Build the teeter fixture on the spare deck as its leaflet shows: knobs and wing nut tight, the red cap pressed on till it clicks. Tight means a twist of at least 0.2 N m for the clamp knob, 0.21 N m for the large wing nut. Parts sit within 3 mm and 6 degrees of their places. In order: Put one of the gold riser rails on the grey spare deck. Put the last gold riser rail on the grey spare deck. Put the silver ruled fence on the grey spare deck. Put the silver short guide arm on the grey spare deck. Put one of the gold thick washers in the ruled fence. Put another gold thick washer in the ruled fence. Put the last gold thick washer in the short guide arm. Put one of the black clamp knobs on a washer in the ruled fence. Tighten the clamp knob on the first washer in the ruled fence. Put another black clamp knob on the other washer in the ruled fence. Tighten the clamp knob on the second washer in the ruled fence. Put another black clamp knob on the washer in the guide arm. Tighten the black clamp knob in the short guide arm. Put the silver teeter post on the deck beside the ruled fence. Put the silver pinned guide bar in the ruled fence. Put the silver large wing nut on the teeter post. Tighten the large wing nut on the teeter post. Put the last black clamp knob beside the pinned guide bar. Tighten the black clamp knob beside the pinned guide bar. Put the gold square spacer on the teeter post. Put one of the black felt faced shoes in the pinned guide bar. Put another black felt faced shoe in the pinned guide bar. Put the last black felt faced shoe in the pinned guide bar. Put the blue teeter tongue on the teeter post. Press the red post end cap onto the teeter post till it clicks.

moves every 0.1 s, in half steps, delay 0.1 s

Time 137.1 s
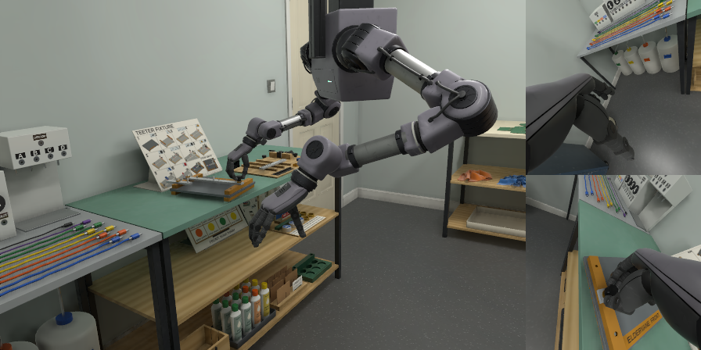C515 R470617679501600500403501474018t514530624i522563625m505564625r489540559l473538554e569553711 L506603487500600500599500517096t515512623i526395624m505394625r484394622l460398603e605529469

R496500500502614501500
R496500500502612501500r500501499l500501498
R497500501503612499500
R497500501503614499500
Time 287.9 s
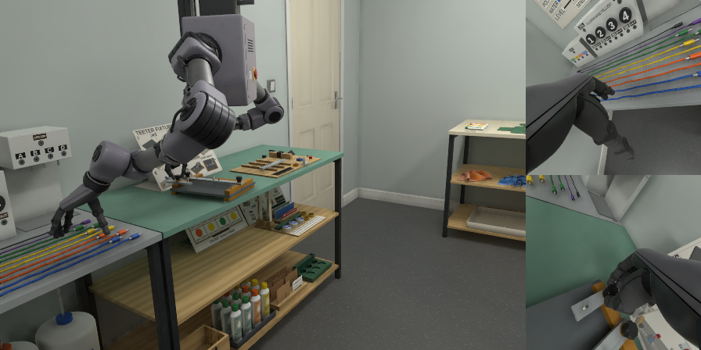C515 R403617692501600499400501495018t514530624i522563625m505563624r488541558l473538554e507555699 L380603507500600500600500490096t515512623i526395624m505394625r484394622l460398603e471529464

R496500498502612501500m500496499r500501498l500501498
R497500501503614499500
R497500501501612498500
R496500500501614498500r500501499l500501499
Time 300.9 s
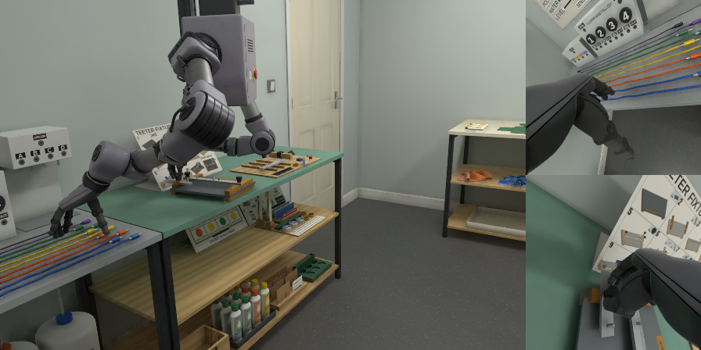C515 R402617692501600500428501570026t514526624i522568625m505567625r488542557l472540552e499575659 L380603507500600500600500490096t515512623i526395624m505394625r484394622l460398603e471529464

R503498499497386501500r500499505
R503498499497388501500t500499501r500499505l500500503
R504500500497390501500r500499504
R503500503497392501500
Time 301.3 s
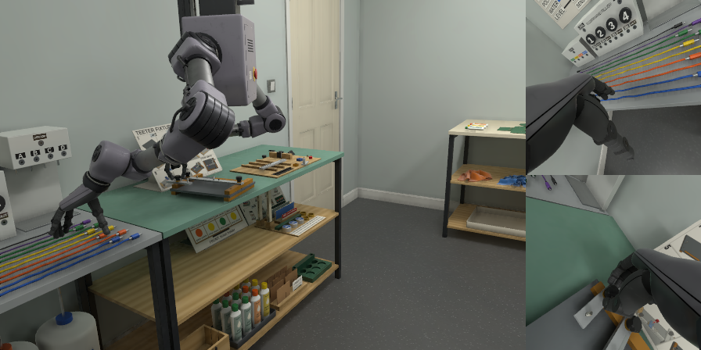C515 R403617692501600501400501494027t515526624i522568625m505568625r489541564l473538558e507557697 L380603507500600500600500490096t515512623i526395624m505394625r484394622l460398603e471529464

R501500503498396499500l500500501
R500500504499398497500
R501500503499394497500
R499496502496392498500
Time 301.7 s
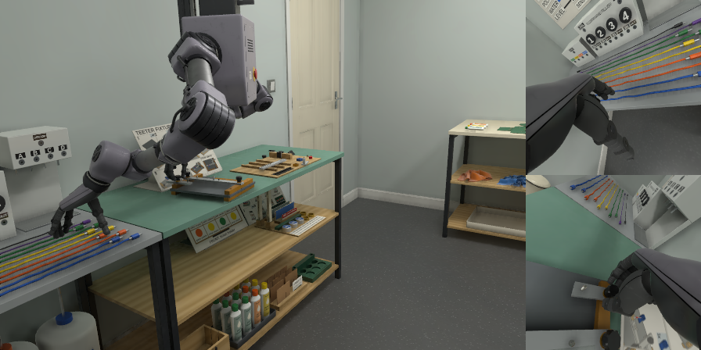C515 R403618692500600502433502426028t515525625i522568625m505568625r489540566l473538559e493540721 L380603507500600500600500490096t515512623i526395624m505394625r484394622l460398603e471529464

R499496497496402498500
R500498500496420498500
R502500501499448497500
R499498502499478497500
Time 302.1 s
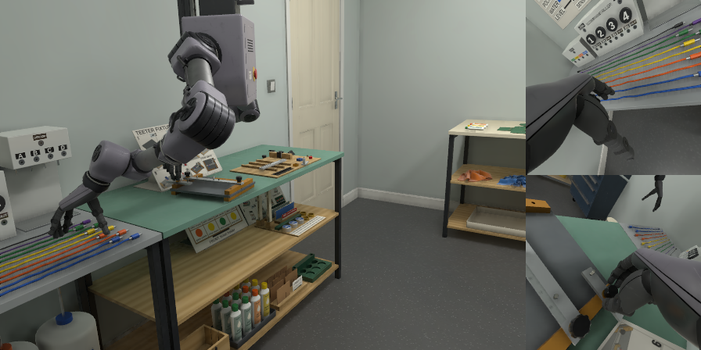C515 R403617692499600501497500400028t515525625i522568625m505568625r489540566l473538560e480553716 L380603507500600500600500490096t515512623i526395624m505394625r484394622l460398603e471529464

hold
R502500501
Rt500502500m500499500
Rt500506500i500496500m500496500
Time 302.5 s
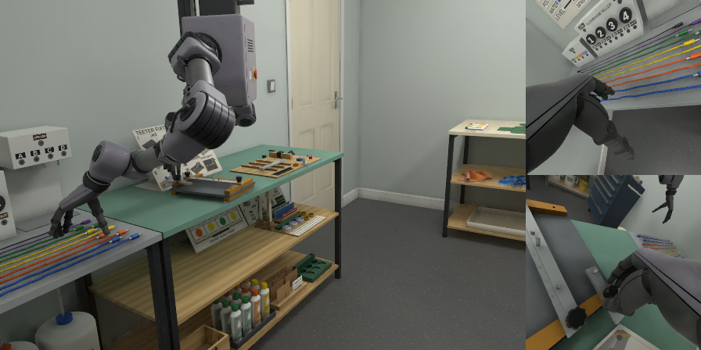C515 R403617693500600500507500400028t515525625i522568625m505568625r489540566l473538560e477556713 L380603507500600500600500490096t515512623i526395624m505394625r484394622l460398603e471529464

Rt500506500i500495500m500495500
R500500500500504500500t500505500m500495500
R500500500500508500500t500503499i500500499m500499500
R500500500500528500500t501509497i500499499m500497498r500500499l500500498
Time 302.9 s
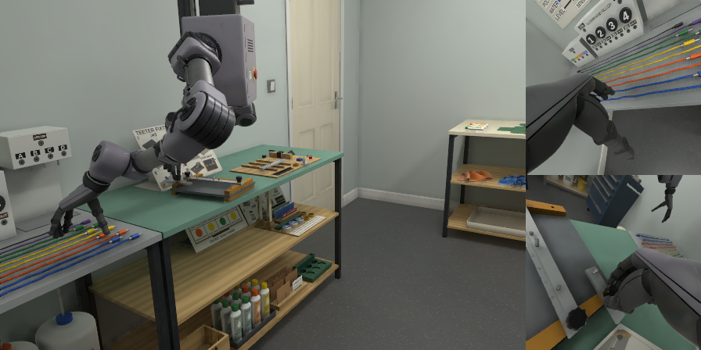C515 R403617693500600500505500400020t515529625i522564625m505564626r489540566l473538560e478555714 L380603507500600500600500490096t515512623i526395624m505394625r484394622l460398603e471529464

R499502497500558500500t502513496i500496499m500495497r500500497
R501500498502584501500t502514496i500495499l500500497
R501500498502600501500i500494499m500495498r500500497
R499502497500606500500t502513496i499493498m500494498r500500497l500500498
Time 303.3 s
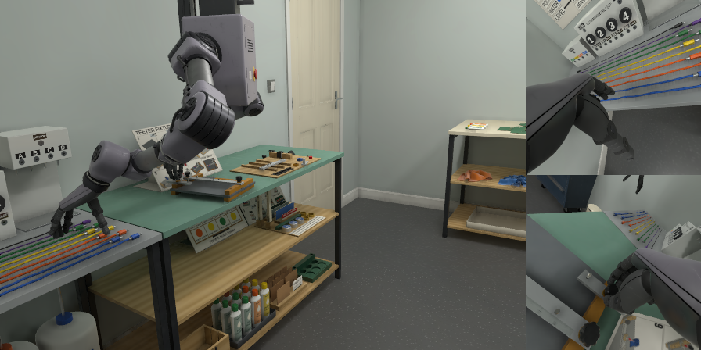C515 R403617693501600502458502409018t515531624i522564625m505564625r489540563l473538557e485546720 L380603507500600500600500490096t515512623i526395624m505394625r484394622l460398603e471529464

R500500496499604502500l500500498
R498500495498604504500r500500497l500500498
R497500497500608504500
R497500497501610503500r500501497l500501498
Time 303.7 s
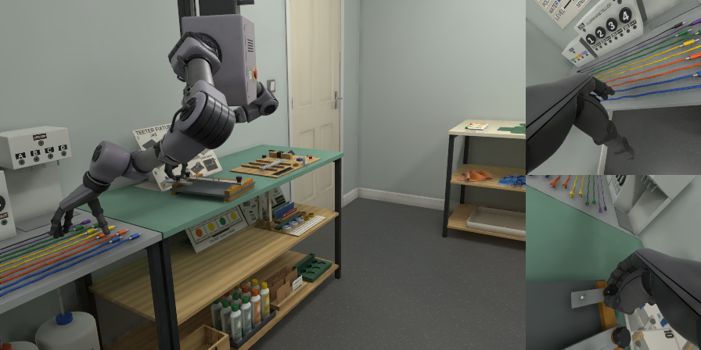C515 R403617692501600500406501465018t514531624i522564625m505563625r489540560l473538555e500544715 L380603507500600500600500490096t515512623i526395624m505394625r484394622l460398603e471529464

R496500498502612501500
R496500498502612501500
R496500498502612501500t502514496r500501498l500501498
R496500500503612499500
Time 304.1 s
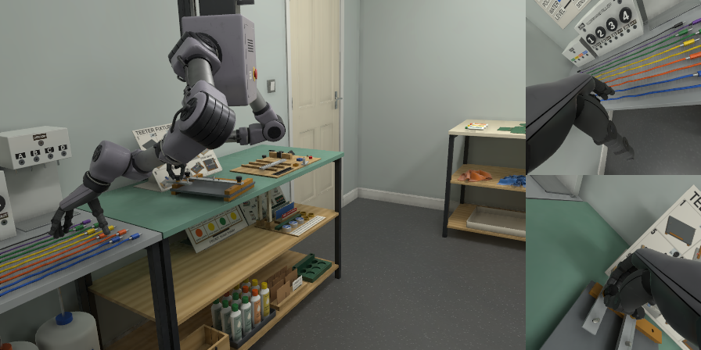C515 R403617692500600499411501545018t514531624i522563625m505563625r488541557l473539553e507567679 L380603507500600500600500490096t515512623i526395624m505394625r484394622l460398603e471529464

R496500500503614499500
R496500500503612499500
R497500503501612498500
R497500503501604498500
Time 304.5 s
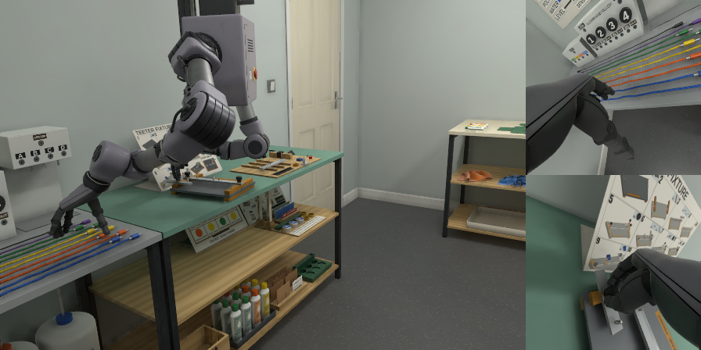C515 R402617692499600499473501596018t514531624i522563625m505563625r488542556l472539551e491578649 L380603507500600500600500490096t515512623i526395624m505394625r484394622l460398603e471529464

R497498501501586498500
R497498501501558498500t504515496i500495499r500501500l500501499
R497498501501526498500
R497498501501508498500
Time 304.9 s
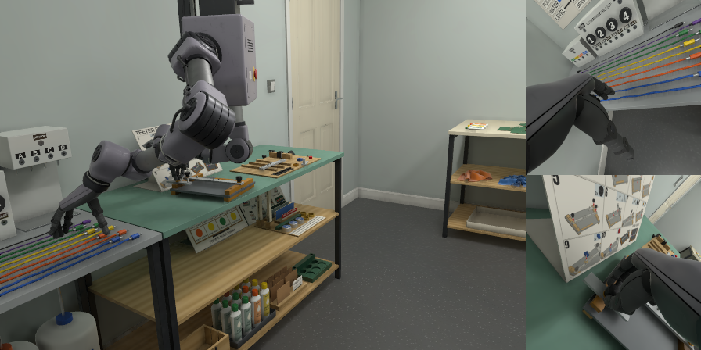C515 R402617693499600499526501597018t514530624i522563625m505564625r488543556l472540551e474581645 L380603507500600500600500490096t515512623i526395624m505394625r484394622l460398603e471529464

hold
R497500501
Rt502507498i500497499m500497499
R497500501500498500500t500501500i500501500m500499500
R497500501500496500500t500499500m500501500
R497500501500496500500i500501500
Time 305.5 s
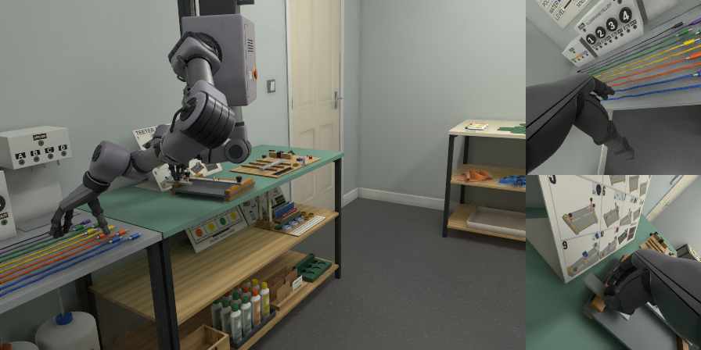C515 R402617693500600500527500596019t514530624i522564625m505564625r488543556l472540550e473582646 L380603507500600500600500490096t515512623i526395624m505394625r484394622l460398603e471529464

R498500499500480500500t501500500i500501500m500501500
R498500499500450500500t501499500i500502500m500501500
R501500498500422500500t500497500i500503500m500503500
R503500499500400500500
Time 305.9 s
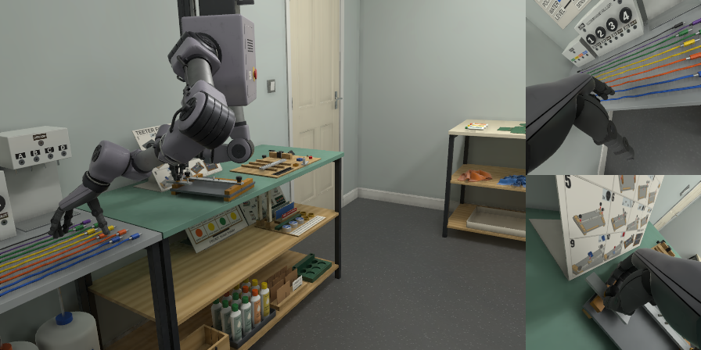C515 R402617693500600499509501600022t514528624i522565625m505566625r488543556l472540550e477581645 L380603507500600500600500490096t515512623i526395624m505394625r484394622l460398603e471529464

R503500497500392500500m500502500
R503498499499388502500t500499500r500498504l500498504
R503498499499388502500t501500500r500499505l501497505
R503498499499386502500i500501500r500499505l501498507
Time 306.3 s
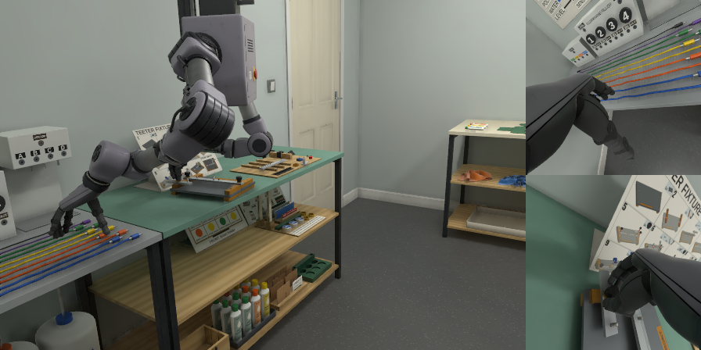C515 R402617692501600500437501578027t514526624i522568625m505568625r488543556l472540551e497576656 L380603507500600500600500490096t515512623i526395624m505394625r484394622l460398603e471529464

R503498499499388502500r500499506
R503500499497386501500l500500504
R503500499496390500500r500499504
R502500501498390499500
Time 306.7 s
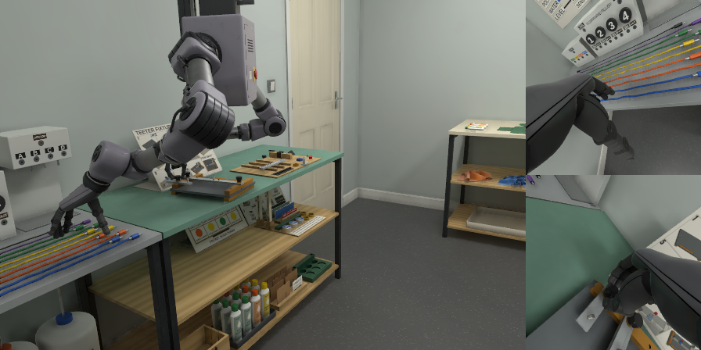C515 R403617692501600501400501505028t515525624i522568625m505568625r489541564l473538558e507560692 L380603507500600500600500490096t515512623i526395624m505394625r484394622l460398603e471529464

R503498503498394499500
R501500503498398499500
R500500504498396499500
R499498502496392498500
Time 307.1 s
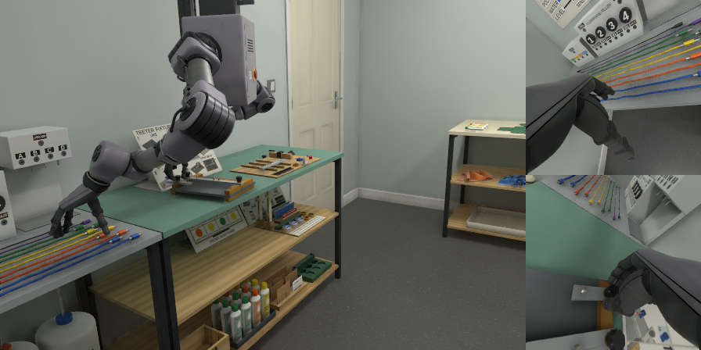C515 R403618692501600502426502433028t515525624i522568625m505568625r489540565l473537559e495541720 L380603507500600500600500490096t515512623i526395624m505394625r484394622l460398603e471529464

R500496500496394498500
R498496499496406498500
R500498500499430497500
R500498500499462497500
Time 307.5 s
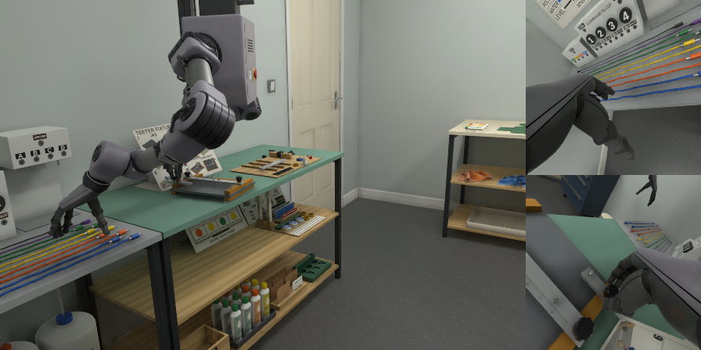C515 R403617693499600501491501400028t515526624i522569625m505568625r489540565l473537559e481551716 L380603507500600500600500490096t515512623i526395624m505394625r484394622l460398603e471529464

hold
hold
hold
Rt500503500i500499500m500498500
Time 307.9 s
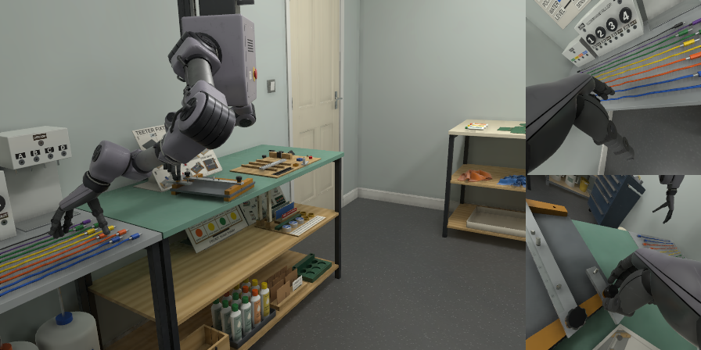C515 R403617693500600500507500400028t515526624i522569625m505568625r489540565l473537559e477556713 L380603507500600500600500490096t515512623i526395624m505394625r484394622l460398603e471529464

R500500500500502500500t500505500i500496500m500495500
R500500500500506500500t500505500
R500500500500512500500t500501500i500496500m500495500
R500500500500536500500t500501499i500501500m500499500
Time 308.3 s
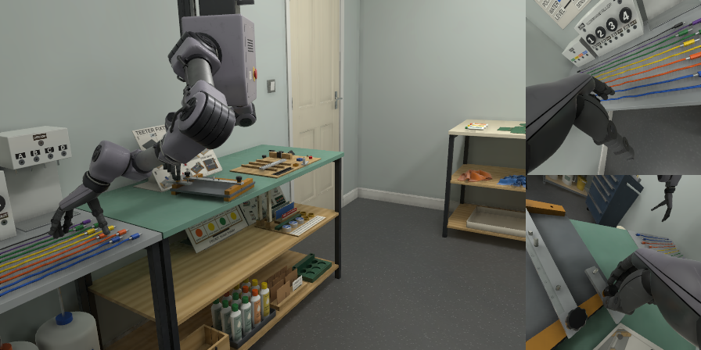C515 R403617693500600500504500400021t515528625i522565625m505564625r489540565l473537559e477556713 L380603507500600500600500490096t515512623i526395624m505394625r484394622l460398603e471529464

R501502498500566500500t501507498i500499500m500498499l500500499
R502502501502590501500t501513497i500497499m500496498r500500497l500500498
R501502498502604501500t502515496i500494498m500494497l500500497
R500500496499604502500m500494497r500500497
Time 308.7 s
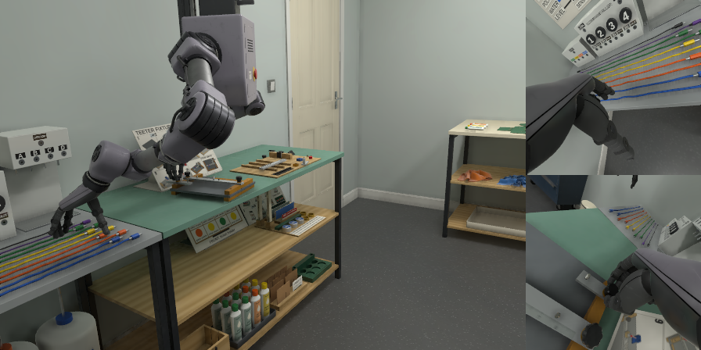C515 R403617693501600502453502412018t514531624i522566625m505564625r489540564l473537558e486545720 L380603507500600500600500490096t515512623i526395624m505394625r484394622l460398603e471529464

R501498494498604504500i499493498m500493497r500500497l500500498
R499498493498606504500l500500498
R496500494501608503500m500494498r500500497l500500498
R495500496501612503500r500501497l500500498
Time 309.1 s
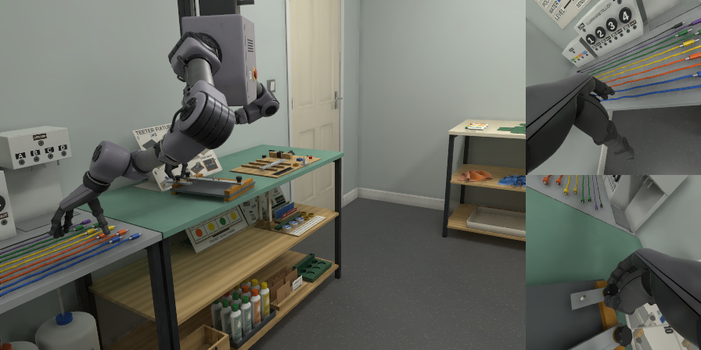C515 R403617692502600500404501471017t514531624i522564625m505562624r489540561l473537555e501546713 L380603507500600500600500490096t515512623i526395624m505394625r484394622l460398603e471529464

R495498496501610503500
R496498498502612501500t504514496r500501497l500501498
R495500498502612501500
R494498499502614501500
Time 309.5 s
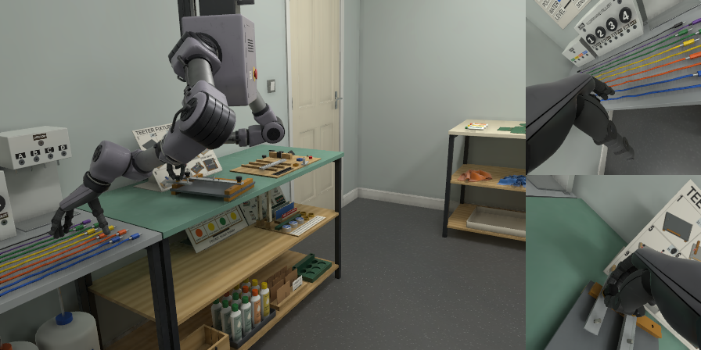C515 R403617692501600499414501550017t514530624i522564625m505562625r488542557l473538553e506568676 L380603507500600500600500490096t515512623i526395624m505394625r484394622l460398603e471529464

R494498499503614499500r500501499l500501499
R494500499503612499500
R495498502503612499500
R495498502501596498500t504514496l500501499
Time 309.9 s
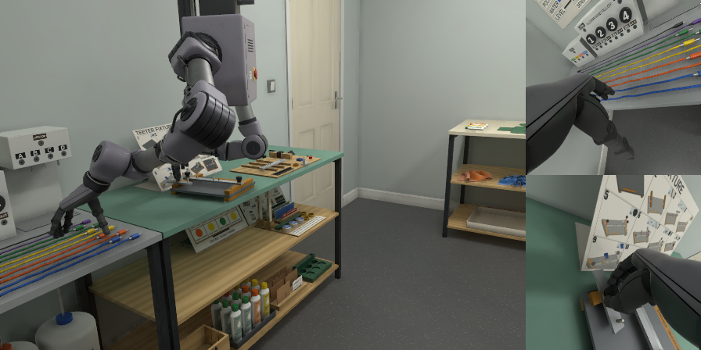C515 R403618692500600499479501598017t514530624i522564625m505562625r488543556l473539552e489579648 L380603507500600500600500490096t515512623i526395624m505394625r484394622l460398603e471529464

R495498502501578498500
R495498502503548499500
R495498502503520499500
hold
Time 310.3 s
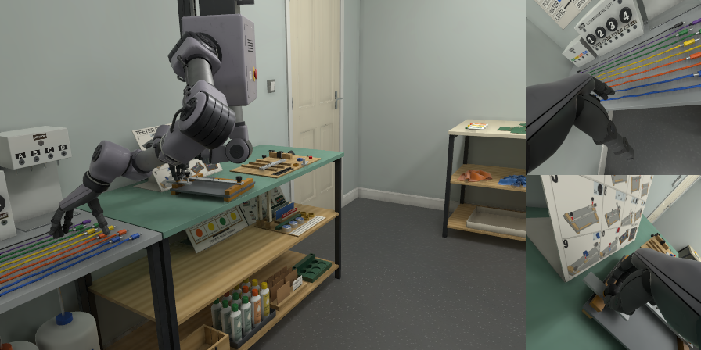C515 R403618692500600500527500596017t514530624i522564625m505562625r488543556l472540551e474581645 L380603507500600500600500490096t515512623i526395624m505394625r484394622l460398603e471529464

hold
R497500501
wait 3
Rt505513497
Rt502506498i500497499m500498499
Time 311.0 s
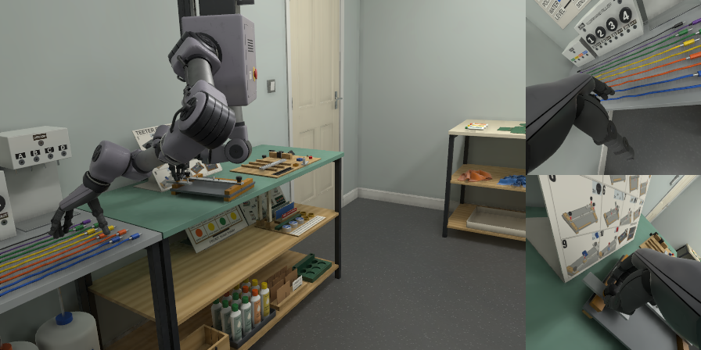C515 R403618692500600500527500596017t514530624i522564625m505562625r488543556l472540551e473581645 L380603507500600500600500490096t515512623i526395624m505394625r484394622l460398603e471529464

R495498502500498500500t499500500i500501500m500501500
R495498502500496500500t499500500
R495498502500490500500t500499500i500501500m500501500
R497500501500464500500i500501500
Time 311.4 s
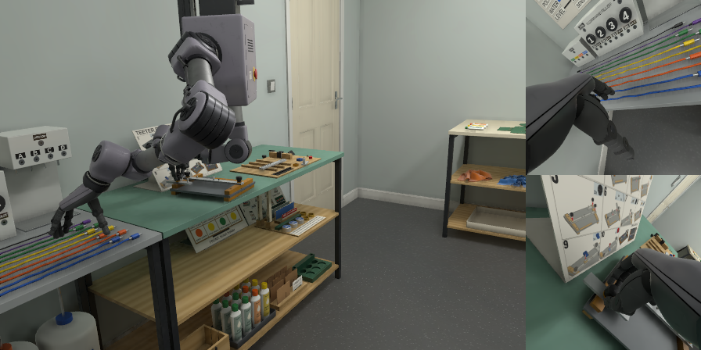C515 R402617693500600500525500597021t513529624i522565625m505564625r488543556l472540551e473581645 L380603507500600500600500490096t515512623i526395624m505394625r484394622l460398603e471529464

R498500499500436500500t501499500i500502500m500501500
R502500496500412500500t501499500m500501500
R503500497499396502500t500498500i500501500
R503500499499388502500t500499500i500499500
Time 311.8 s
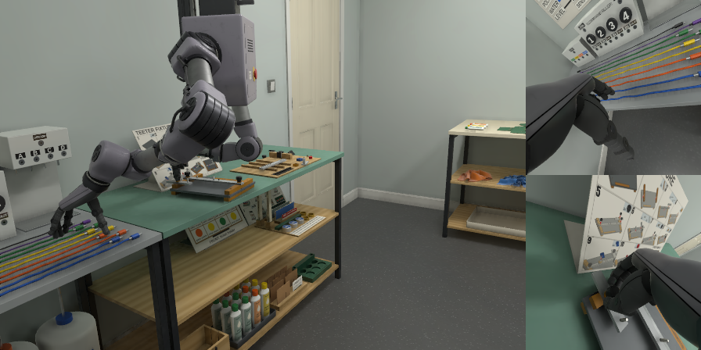C515 R402618692501600500474501596024t514527624i522567625m505566625r488543556l472540551e484580646 L380603507500600500600500490096t515512623i526395624m505394625r484394622l460398603e471529464

R503498499499388502500i500499500
R503498499499388502500t500499500i500500501m500502500r500499503l500499503
R503498499499386502500t501499500i500501500r500499505l500499504
R503498499497386501500i500501500r500499505l500499504
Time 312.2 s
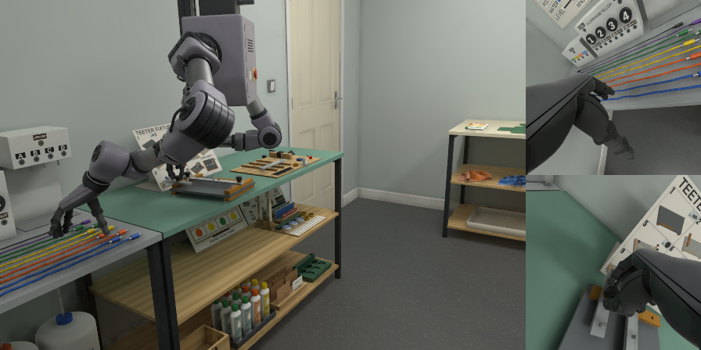C515 R402618692501600501411501545025t514526624i522567625m505567625r488542557l472539552e503572667 L380603507500600500600500490096t515512623i526395624m505394625r484394622l460398603e471529464

R503498499497390501500i500501500r500499504l500499503
R502500501498392499500r500499504l500499503
R504500502498392499500r500499504l500499503
R501500503498396499500i500501500l500499503
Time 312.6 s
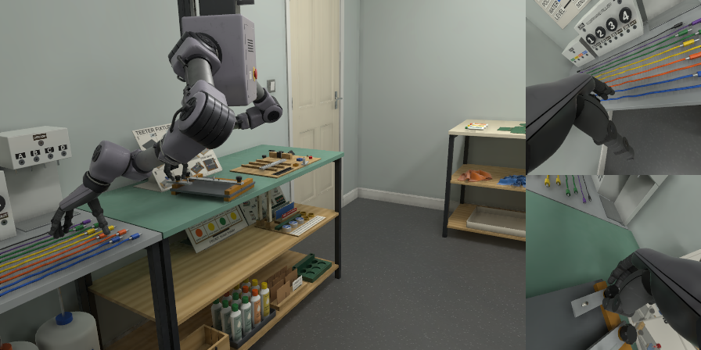C515 R403618692501600501406501465027t515526624i522568625m505568625r489541563l473538557e504551706 L380603507500600500600500490096t515512623i526395624m505394625r484394622l460398603e471529464

R502500505498398499500r500500502
R501498503496396498500
R499496502496392498500r500500501
R498496499496400498500
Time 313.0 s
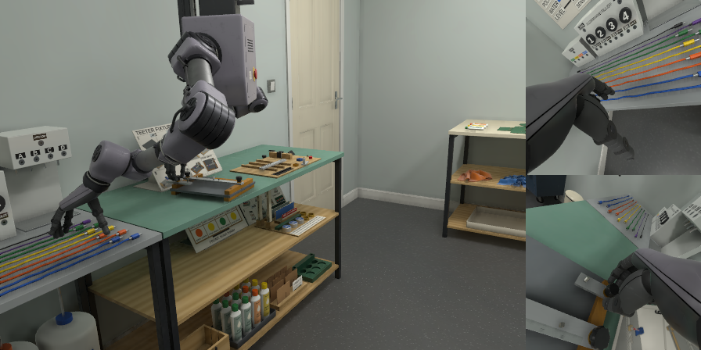C515 R403618693500600502457502409027t515526624i522568625m505568625r489540566l473537559e489542721 L380603507500600500600500490096t515512623i526395624m505394625r484394622l460398603e471529464

R498498499498418499500
R500500500499446497500
hold
R502500501
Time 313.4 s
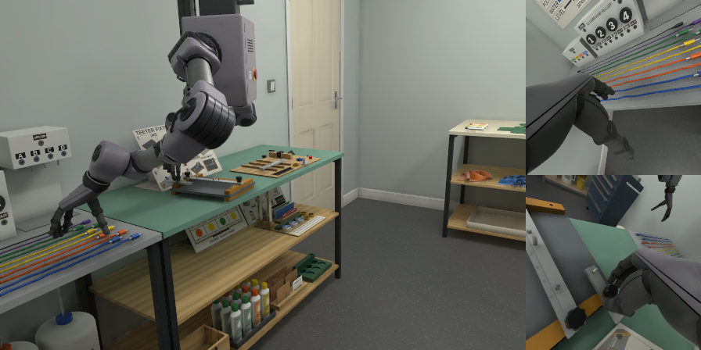C515 R403617692499600500507500400027t515526624i522569625m505568625r489540566l473537559e478555714 L380603507500600500600500490096t515512623i526395624m505394625r484394622l460398603e471529464

hold
hold
Rt500504500i500496500m500496500
Rt500505500i499493500m500495500
R500500500500504500500i500495500
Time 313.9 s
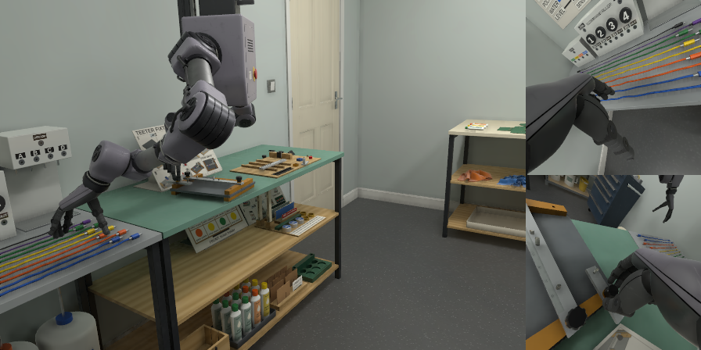C515 R403617693500600500507500400026t515526624i522568625m505567625r489540566l473537559e477556713 L380603507500600500600500490096t515512623i526395624m505394625r484394622l460398603e471529464

R500500500500508500500t500499500i500495500m500495500
R500500500500528500500t500502499i500499499m500499499
R500500500500556500500t501512497i500495499m500495498r500500498l500501499
R500500500502582501500t502522493i499492497m500492496r500500497l500500497
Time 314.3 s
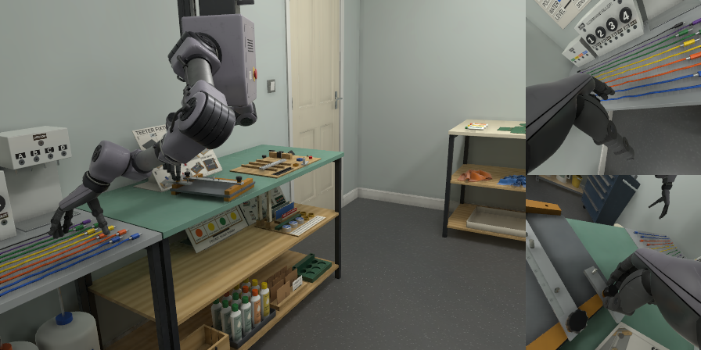C515 R403617692500600500497500400020t515527624i522563625m505563626r489540566l473537559e479554715 L380603507500600500600500490096t515512623i526395624m505394625r484394622l460398603e471529464

R500502500502602501500t503524492i499489497m500489496
R499500497499608502500i499488496m500489495r500500497l500500498
R499498497498604504500m500488495r500500497l500500498
R497500497499606502500i499487496l500500498
